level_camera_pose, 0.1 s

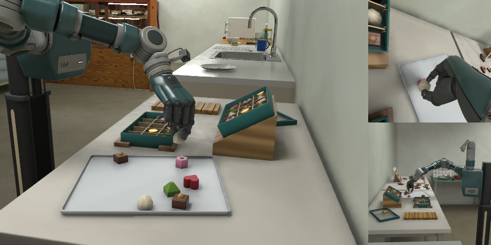R -4 272 827, 0 100 -1, 65 -1 -76, 10, tips 15 29 125, 16 64 126, 7 44 69, -10 41 61, -21 40 55. Base. Camera 352, 1 29 96, 100 -3 0
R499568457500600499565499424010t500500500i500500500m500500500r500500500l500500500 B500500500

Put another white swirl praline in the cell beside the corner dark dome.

R491567468500600500565500424000t501505499i501495499m500499500l500499501
